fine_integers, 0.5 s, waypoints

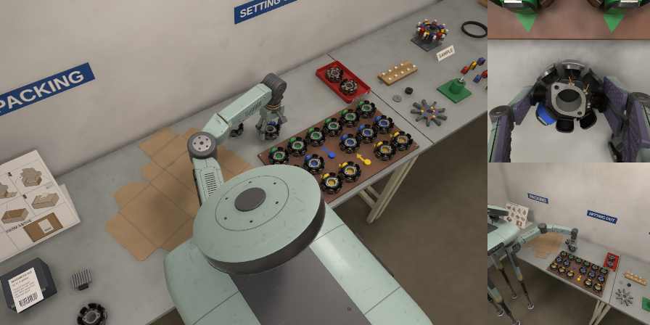R 660 -450 36, 0 0 -100, 1 100 0, 82. Base. Camera -119 190 1225, 48 -31 -82, -55 -83 0
66000,-44996,3648,-181,-31397,-28,8168,0,0,0

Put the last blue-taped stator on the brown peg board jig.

56656,-50396,8716,5395,-30967,-7,7160,-4,-14,-1
